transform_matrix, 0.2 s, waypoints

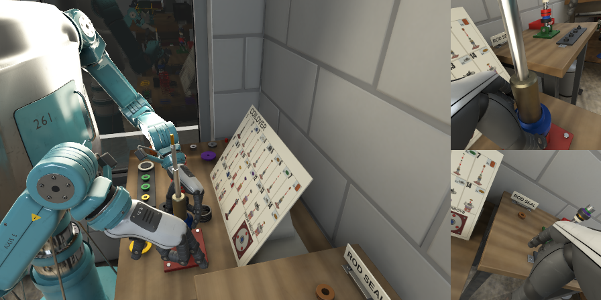R 439 -220 920, 0 14 -99, 100 -4 0, 72, tips 15 -12 123, 16 105 124, 6 44 74. L 401 -16 807, -13 -51 -85, -97 25 0, 34, tips 15 -13 124, 14 -80 125, 6 -44 68. Base. Camera 573 -535 1329, -10 85 -51, 99 12 0
right matrix: 0.044 0.999 0.004 0.439 0.990 -0.045 0.137 -0.220 0.137 -0.002 -0.991 0.920; gripper: 0.072; thumb: 0.015 -0.012 0.123; index: 0.016 0.105 0.124; middle: 0.006 0.044 0.074
left matrix: -0.217 -0.968 -0.128 0.401 -0.823 0.252 -0.508 -0.016 0.524 -0.005 -0.852 0.807; gripper: 0.034; thumb: 0.015 -0.013 0.124; index: 0.014 -0.080 0.125; middle: 0.006 -0.044 0.068
base: 0.000 0.000 0.000

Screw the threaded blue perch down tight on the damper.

right index: 0.016 0.106 0.124
left matrix: -0.488 -0.818 -0.305 0.400 -0.696 0.575 -0.430 -0.016 0.527 0.003 -0.850 0.806; gripper: 0.019; thumb: 0.017 -0.043 0.118; index: 0.018 -0.050 0.118; middle: 0.006 -0.044 0.065
